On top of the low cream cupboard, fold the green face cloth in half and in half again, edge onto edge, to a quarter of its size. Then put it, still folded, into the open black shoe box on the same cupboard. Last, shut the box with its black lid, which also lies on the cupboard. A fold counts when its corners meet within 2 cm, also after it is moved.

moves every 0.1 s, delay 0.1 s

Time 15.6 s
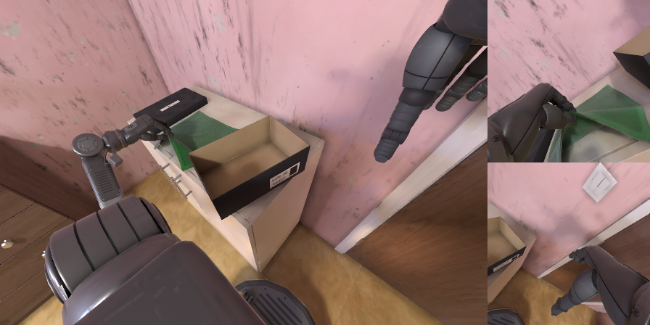C549 R542535292500600500569500573096t515488623i521606624m504606625r487607622l472604602e587497225 L421597374545577546446564445000t516459626i522446627m506450626r488453622l473451609e413618284

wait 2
L502498501499500501500
L505496504497500503500
L508494508494500506500
L511492511491499508500
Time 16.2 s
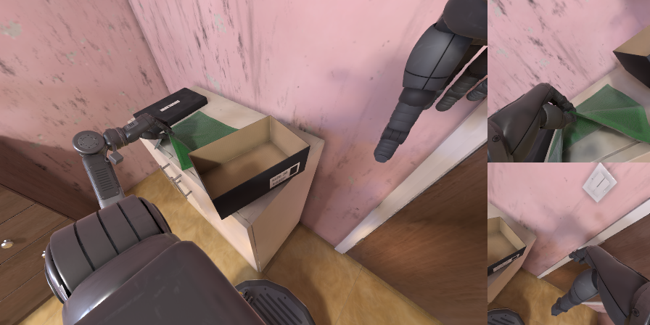C549 R542535292500600500569500573096t515488623i521606624m504606625r487607622l472604602e587497225 L422597375542580543444560443000t516459626i522446627m506450626r488453622l473451609e411616285

L514491515489499511500
L517490517487499513500
L518490519487499513500
L518491519486499513500
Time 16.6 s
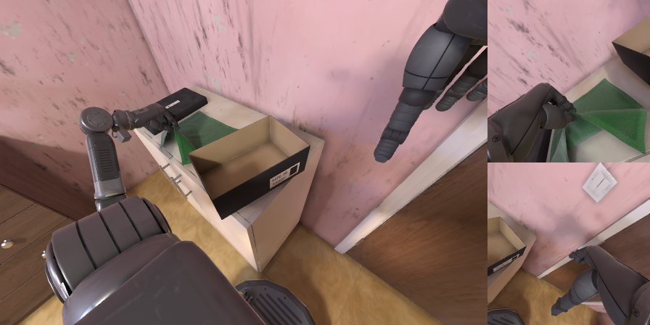C549 R542535292500600500569500573096t515488623i521606624m504606625r487607622l472604602e587497225 L428594382527592529437540434000t516460626i522446627m506450626r488453622l473451609e403606294

L518494520487499512500
L519495520487499513500
L520497521487499513500
L520499522487499513500
